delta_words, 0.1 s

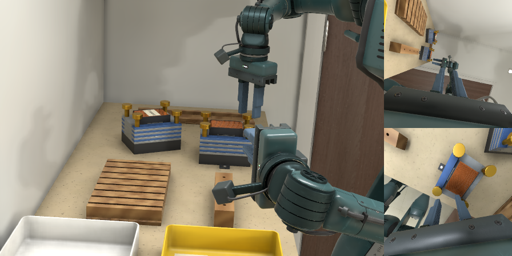R 154 428 1415, 0 100 0, -64 0 77, 34. L 108 333 930, -23 -1 97, -1 -100 -1, 17. Base. Camera 553, 2 32 95, 100 -5 0

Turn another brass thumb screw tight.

R away 9 ccw 29 L right 0 B500500500
